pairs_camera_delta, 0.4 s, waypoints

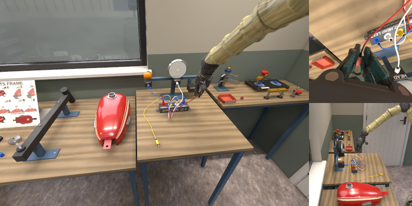R 277 -66 855, 2 58 82, -85 -42 31, 13. Camera 592, 0 -82 -57

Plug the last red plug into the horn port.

position x=+17 y=-14 z=+45 rotation rx=-13.3 ry=-19.0 rz=-20.4 grip=-12
